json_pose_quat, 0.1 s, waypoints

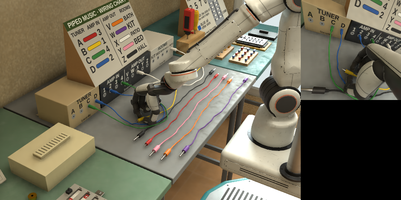R 492 206 -3, 7 17 -98, 93 -38 0, 7, tips 25 46 154, 25 87 156, 9 62 105, -14 57 93, -30 55 84. Base. Camera -146 1181 800, 45 -73 -52, -85 -53 0
{"arm": {"position": [0.492, 0.206, -0.003], "rotation": [0.051, -0.826, -0.556, -0.079], "gripper": 0.007, "thumb": [0.025, 0.046, 0.154], "index": [0.025, 0.087, 0.156], "middle": [0.009, 0.062, 0.105], "ring": [-0.014, 0.057, 0.093], "little": [-0.030, 0.055, 0.084]}, "base": [0.000, 0.000, 0.000]}

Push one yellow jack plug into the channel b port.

{"arm": {"position": [0.491, 0.205, -0.005], "rotation": [0.051, -0.826, -0.555, -0.078], "gripper": 0.002, "thumb": [0.025, 0.050, 0.154], "index": [0.025, 0.082, 0.156], "middle": [0.009, 0.061, 0.105], "little": [-0.030, 0.056, 0.084]}, "base": [0.000, 0.000, -0.001]}
